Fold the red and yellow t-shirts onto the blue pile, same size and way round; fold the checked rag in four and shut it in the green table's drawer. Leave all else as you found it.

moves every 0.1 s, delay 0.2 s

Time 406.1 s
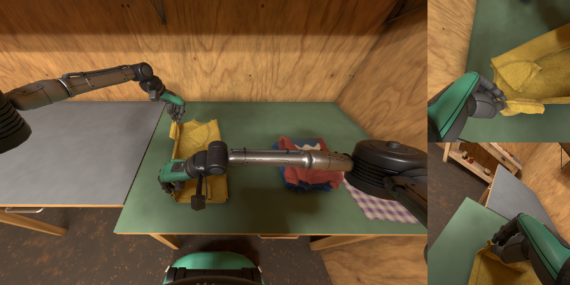C546 R470611304480598500403480517000t516539624i524551625m506549626r487547622l472549609e586562292 L462598378483599500412485454000t516458624i523447626m503449625r487453622l472451609e413533294 E500540

R505502500500500504500 L521505501500500503500
R505502500500500504500 L521507501500500504500
R505503501500501505500 L520508500500500504500
R505503500500500505500 L519509500501500503500
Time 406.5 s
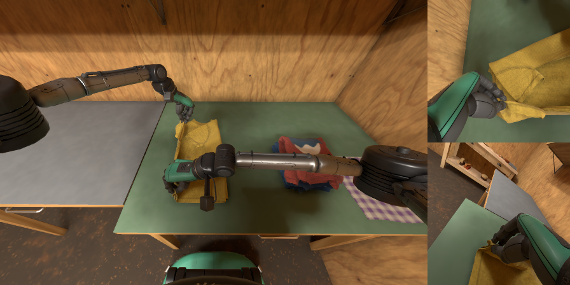C546 R472612304474596500405474517000t516539624i524551625m506549626r487547622l472549609e590563290 L471599378478598499413480454000t516458624i523447626m503449625r487453622l472451609e419533297 E500540

R505503500500500505500e508499495 L519509501501500503500e517500506
R505503500500500505500 L518510501500500503500e520500506
R505504500500500504500 L518510501500500503500
R506505500500500504500 L517512500500500503500
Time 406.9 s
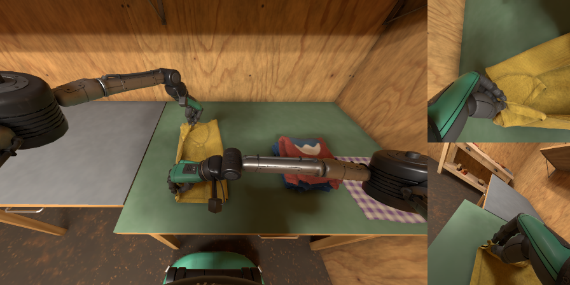C546 R474613305467594500407467517000t516539624i524551625m506549626r487547622l472549609e594564287 L479603379473596500414476454000t516458624i523447626m503449625r487453622l472451609e426534300 E500540

R505504500500500504500 L516513501500500503500
R505504501500500504500 L515513501501500503500
R505504500500500504500 L514513501501500503500
R504504500500500504500 L512513500
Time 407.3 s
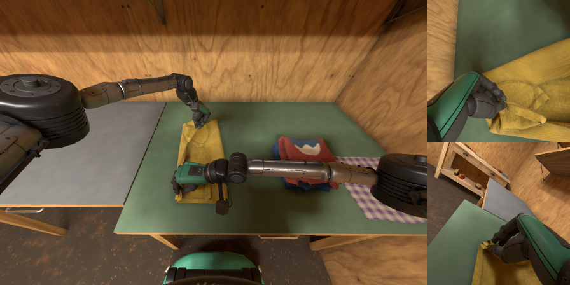C546 R476615305461592500409462517000t516539624i524551625m506549626r487547622l472549609e597564285 L485609379469595499415472454000t516458624i523447626m503449625r487453622l472451609e434536302 E500540

R503503500 L509511500500500502500
R502502500500500502500 L507508500
R502501500 L504505500
hold
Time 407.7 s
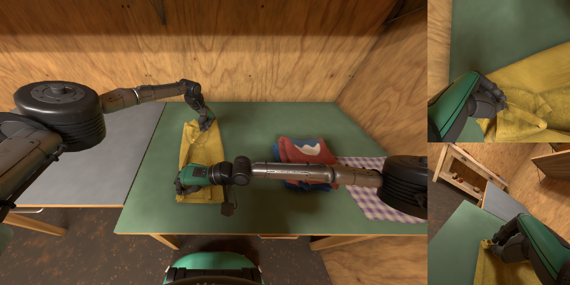C546 R477616305457590500411458517000t516539624i524551625m506549626r487547622l472549609e599564284 L489614380466594500416470454000t516458624i523447626m503449625r487453622l472451609e440539303 E500540

hold
hold
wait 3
R501500500 L503500499
R502500499 L505501499
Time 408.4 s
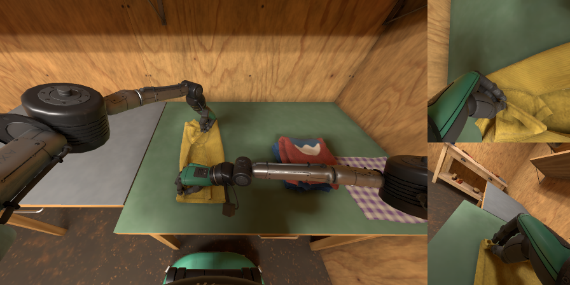C546 R478617305456590500411457517000t516539624i524551625m506549626r487547622l472549609e599563284 L490614380466594500416470454000t516458624i523447626m503449625r487453622l472451609e442540303 E500540

R503500499 L507501498500500499500
R503500499 L507501498
R502500500 L505501498500501499500
hold
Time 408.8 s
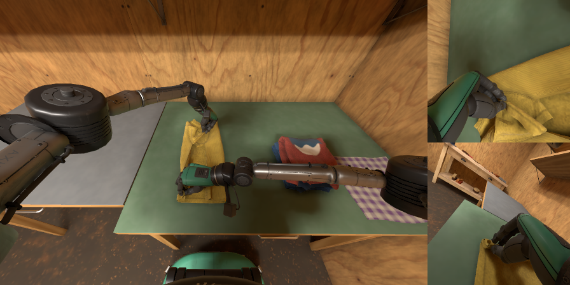C546 R478617305456590500411457517000t516539624i524551625m506549626r487547622l472549609e600563283 L492615379467594500416470454000t516458624i523447626m503449625r487453622l472451609e443540303 E500540

hold
hold
hold
R500500499500500497500 L501500499500499498500
R501500500500500494500t502524489i496489495m499494496r500504500l500503501 L502500499500499496500t502476489i497513494m501504498r500497500l500496500
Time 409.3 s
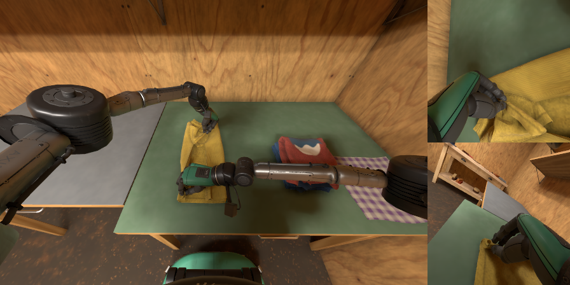C546 R479617305456590500411457517000t516539624i524551625m506549626r487547622l472549609e600563283 L493615379467595500416471455000t516458624i523447626m503449625r487453622l472451609e443540303 E500540

R503499500500500493500t500506497i498501499m498506498r499514502l499509501 L503500498500500494500t500495497i498498499m501494500r500489501l499489501
R505499500500500494500t500491500i499513500m499515499r499516500l501515501 L505501498500500494500t499512500i499489500m501489500r500486501l499482501
R506500500500500494500t500487501i500514501r501511499l500516500 L508501497500500493500t499516500i499486500m501488500r500484500l500484500
R507501500500500493500t500484501i499514499m500512500r501507499 L511500497500500492500t499518501i498488500m500488501r500490499l501490499
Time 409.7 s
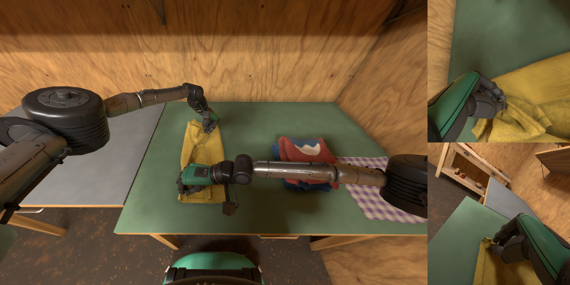C546 R480617305463593500408464517000t515540623i522554626m504553625r487555623l472555610e600563284 L494615378473596500414476454000t516457624i522444626m504446625r487446622l471444610e441541303 E500540

R507501500500500493500t500493500i499506499m500506500r501506500l501506499 L511500498500500491500t500508500i499495499m500493500r500494499
R507501500500500493500i500501500m500503500l501503499 L511501498500500492500t500502500m500497500
R507500500500500494500t500501500 L511501498500499493500i500501500
R508500499500500495500 L511500498500499494500e499500500
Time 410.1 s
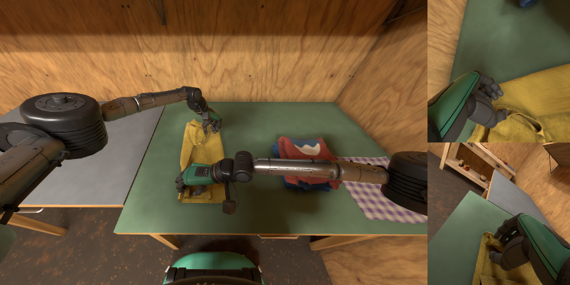C546 R483618305472596500405472517027t515526624i521568625m504567625r488566622l473568609e600561284 L499616378484599500412486454026t515474624i521432625m504433625r487434621l472431609e439543302 E500540

R508500499500500496500 L511500498500499495500
R508500500500500497500 L511499498500498496500
R507499500500500497500 L511499498500498496500
R508499499500500497500 L511500498500498496500
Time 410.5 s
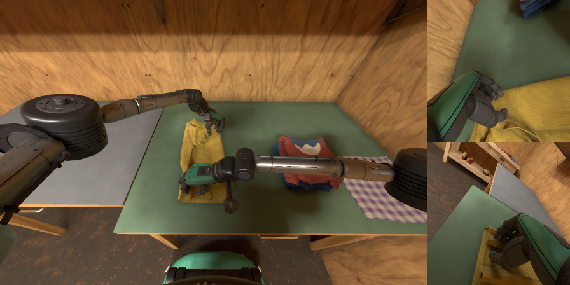C546 R486617305479598500404479517026t515526624i521567626m504567625r488567622l473570609e601559284 L504616377492600500412493453026t515474624i521433625m504433625r487433621l472431609e439544302 E500540

R507499499500500497500 L511500498500499496500
R507500500500500497500 L510500498500499496500
R506500500500500497500 L507500499501499497500
R504500500 L505500500501499498500
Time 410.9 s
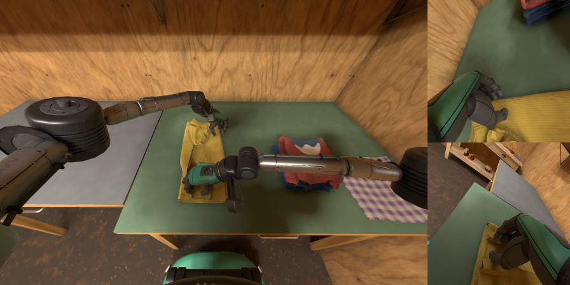C546 R490617305482598500403483517025t515526624i521567626m504567625r488567622l473570609e602558284 L509616376497600500413498451026t515474624i521433625m504433625r487433621l472431609e439545302 E500540

R502500500500500499500
hold
hold
hold
R504492502500501498500t500494500i500506499m500505500r500506500l500506500 L500493499500499500500t500506500i500494500m500494500r500493500l500493500
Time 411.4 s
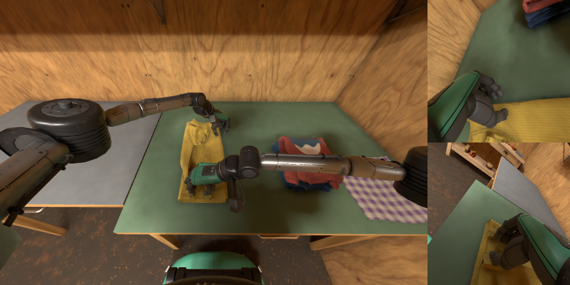C546 R491618305485599500403485517025t515526624i521567626m504567625r488567622l473570609e603557284 L511616376500600500413500450026t515474624i521433625m504433625r487433621l472431609e439546302 E500540

R510485504499503496500t500493500i500507499m500507500r500507500l500507500 L500486499500498500500t500507500i500493500m500493500r500492500l500492500
R516477507499505494500i500506500 L500478498500497500500
R520475509499507493500e510480498 L500475495499496500500
R521476510499510494500e512481495 L497472494500494500500
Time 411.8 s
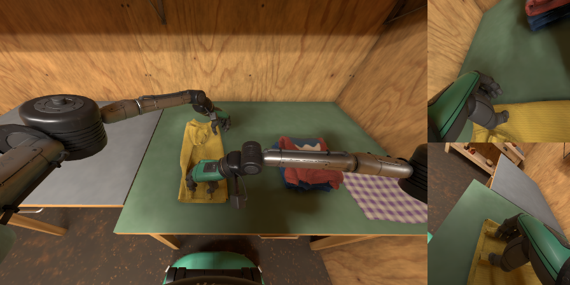C546 R494614306489599500403489520036t515521624i521572625m504573625r488573622l473575609e604555284 L511613376500600500414500449037t515479624i521427626m504427625r487426621l472424609e438544302 E500540

R521481511500512496500e513486492 L492474491500493500500
R521485510500513497500 L482476487500491500500
R521487510499514498500 L474477483499490500500e467470490
R520488510499514498500 L465477481499490500500e463468485
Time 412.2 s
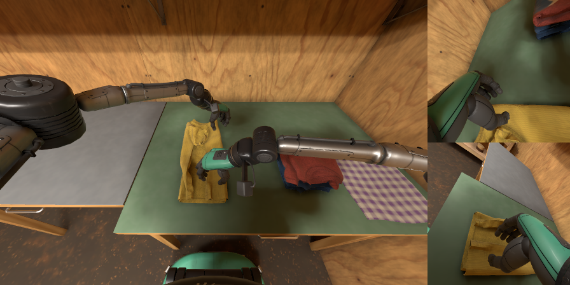C546 R503605310495600500406496534039t515520624i521574626m504574625r488574622l473576609e609548282 L508602373500600501419500441039t515480624i521426626m504426625r487425621l472423609e432535301 E500540

R519489509500514498500 L459478478499491500500e459473480
R518490509500514498500 L455481476499491501500
R517491509500514499500 L454484475499490501500
R517491509500513499500 L456488475499490500500
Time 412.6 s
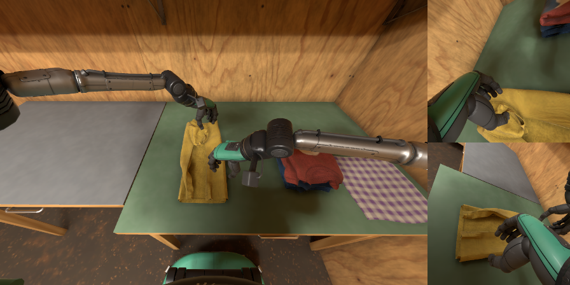C546 R512600314498600500415498553039t515520624i521574626m504574625r488574622l473576609e614545277 L494593365500600500428501430039t515480624i521426626m504426625r487425621l472423609e417524295 E500540

R517491509499513498500 L458492475499491500500
R517491509499514498500 L462496475499491501500e469494470
R517491510500515499500 L466498475499490501500e474496472
R516490509500515500500 L469499475500490501500e475499471
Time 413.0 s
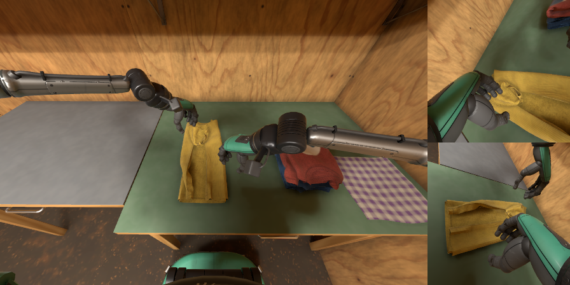C546 R519596318499600500427500568039t515520624i521574626m504574625r488574622l473576609e617544273 L476589354501600500439501421039t515480624i521426626m504426625r487425621l472423609e400519283 E500540

R515491508500515500500 L469501474499490501500e474506469
R514490509500515499500 L470499474499490500500e474513467
R514492509500515499500 L470501473499490500500e476518466
R513492509500514499500 L472500475500491501500
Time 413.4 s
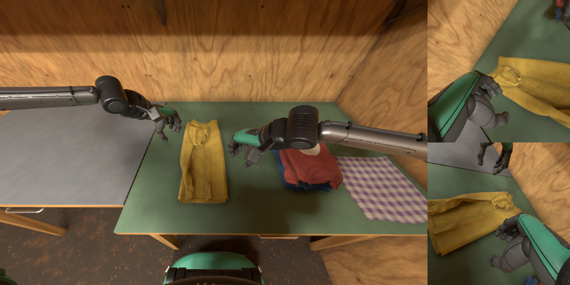C546 R525593322499600500443500582039t515520624i521574626m504574625r488574622l473576609e619542271 L463588344500600500451500413039t515480624i521426626m504426625r487425621l472423609e389519271 E500540

R512493507500513500500 L475500477500492501500
R510494505500511500500 L481500481499493501500
R507496504500508500500 L486500485499495501500
R503498503 L493500492499497500500
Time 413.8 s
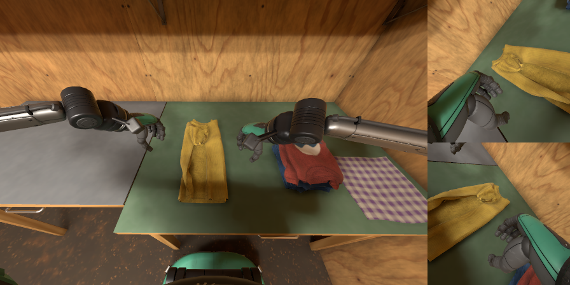C546 R531589325499600500461500592039t515520624i521574626m504574625r488574622l473576609e620541270 L452588334500600501462501407039t515480624i521426626m504426625r487425621l472423609e380525257 E500540

R501499501500501499500
L500500500
hold
L500500500
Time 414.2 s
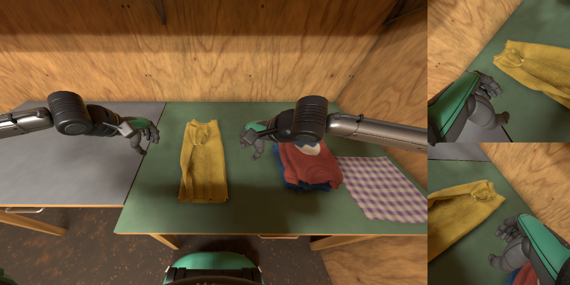C546 R532589326500600500465500594039t515520624i521574626m504574625r488574622l473576609e620541270 L450588331501600500466500406039t515480624i521426626m504426625r487425621l472423609e378528251 E500540

L501505500
L502512499500499501500
L504519499
L507523499500498500500
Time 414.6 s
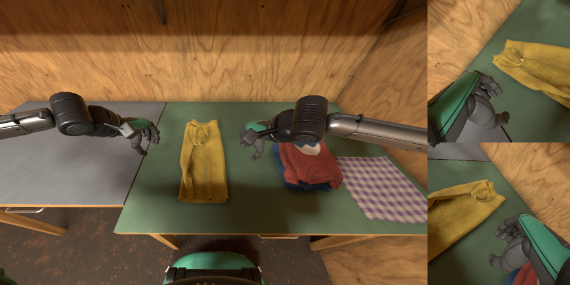C546 R532589326500600500465500594039t515520624i521574626m504574625r488574622l473576609e620541270 L450590331500600500466500406039t515480624i521426626m504426625r487425621l472423609e378528252 E500540

L508526500
L509528499500498500500
L510529498500498500500
L511529498501498500500
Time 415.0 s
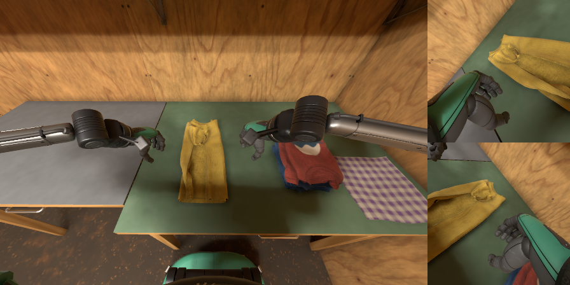C546 R532589326500600500465500594039t515520624i521574626m504574625r488574622l473576609e620541270 L453600331500600500468500405039t515480624i521426626m504426625r487425621l472423609e379529256 E500540

L512530498
L513530498500499500500
L515523498
L517513498
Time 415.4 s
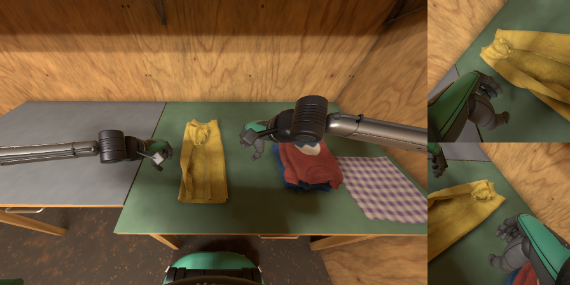C546 R532589326500600500465500594039t515520624i521574626m504574625r488574622l473576609e620541270 L457612330500600500470500405039t515480624i521426626m504426625r487425621l472423609e382531263 E500540

L517505499
L516502499
L510500500
hold
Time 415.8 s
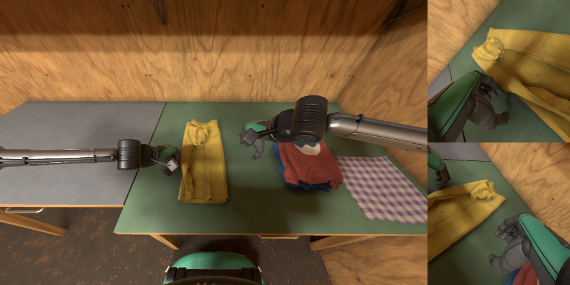C546 R532589326500600500465500594039t515520624i521574626m504574625r488574622l473576609e620541270 L464618330500600500471500404039t515480624i521426626m504426625r487425621l472423609e387534270 E500540

hold
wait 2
L503500500
L506500500
L510500500
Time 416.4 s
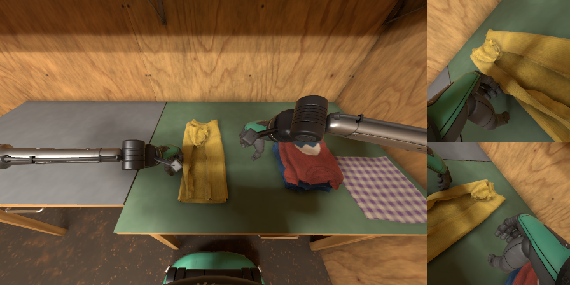C546 R532589326500600500465500594039t515520624i521574626m504574625r488574622l473576609e620541270 L466618330500600500471500404039t515480624i521426626m504426625r487425621l472423609e388534272 E500540

L513500500
L515500500
L516500499
L516499499
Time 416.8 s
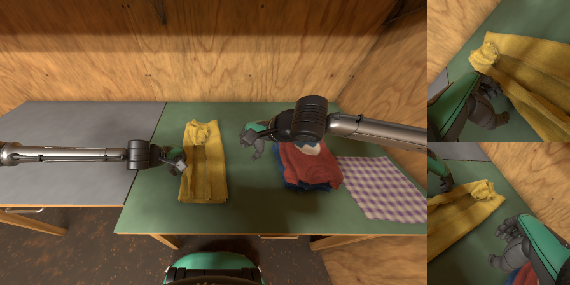C546 R532589326500600500465500594039t515520624i521574626m504574625r488574622l473576609e620541270 L470618330500600500471500404039t515480624i521426626m504426625r487425621l472423609e390535275 E500540

L516499500
L516500500
L516500500e513498513
L517500500
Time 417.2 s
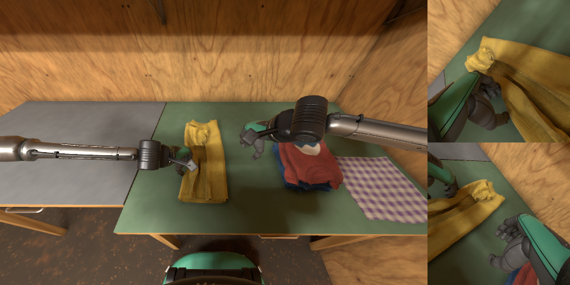C546 R532589326500600500465500594039t515520624i521574626m504574625r488574622l473576609e620541270 L476618330500600500471500404039t515480624i521426626m504426625r487425621l472423609e394536280 E500540

L517499500
L515500499
L514499500
L511500500
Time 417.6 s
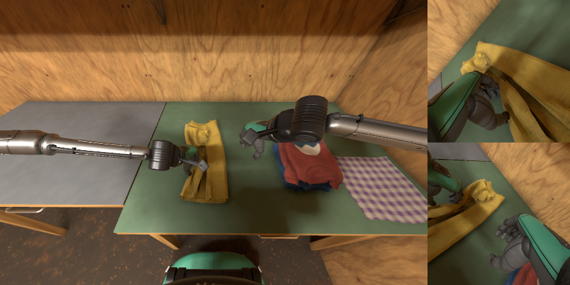C546 R532589326500600500465500594039t515520624i521574626m504574625r488574622l473576609e620541270 L483618330500600500471500404039t515480624i521426626m504426625r487425621l472423609e399536285 E500540

L508500500
L505500500
hold
hold
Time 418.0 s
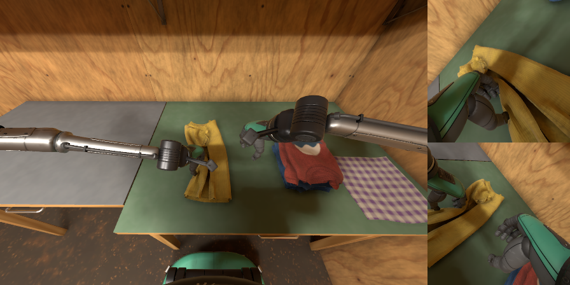C546 R532589326500600500465500594039t515520624i521574626m504574625r488574622l473576609e620541270 L488618330500600500471500404039t515480624i521426625m504426625r487425621l472423609e403537288 E500540

hold
L494499499
L488499499
L481499500
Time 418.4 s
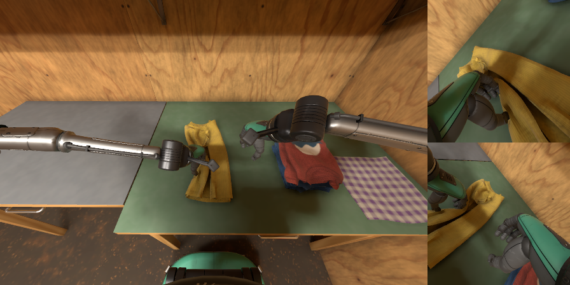C546 R532589326500600500465500594039t515520624i521574626m504574625r488574622l473576609e620541270 L488618330500600500471500404039t515480624i521426625m504426625r487425621l472423609e403537288 E500540

L476499500
L473498500e481494482
L473497500500501500500e481493481
L473494500500504500500e480492478
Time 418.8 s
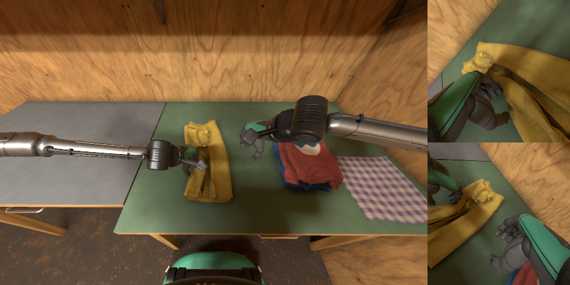C546 R532589326500600500465500594039t515520624i521574626m504574625r488574622l473576609e620541270 L480617330500600500471500404039t515480624i521426625m504426625r487425621l472423609e398536283 E500540

R500500500 L473490501500506500500
L474484503500508500500
L476481503500509500500
L479480503500510500500
